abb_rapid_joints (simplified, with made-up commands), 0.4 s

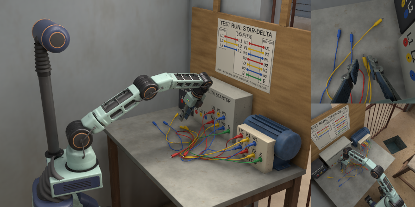R joints -1 56 20 48 12 82 -99, 633 237 81, -18 45 -87, 93 36 0, 29. Torso joints 213. Base. Camera -121 -1508 949, 29 87 -38, 95 -32 -1
MoveAbsJ [-1.3,55.8,20.4,48.1,12.2,82.3,-99.5], v10, fine, tool0;
g_MoveTo 28.5;
Set_torso [213.0];
Set_base [0.0,0.0,0.0];

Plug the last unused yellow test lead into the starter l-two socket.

MoveAbsJ [-1.5,59.3,21.3,44.5,11.8,84.8,-103.1], v40, fine, tool0;
Set_base [0.1,0.0,0.0];
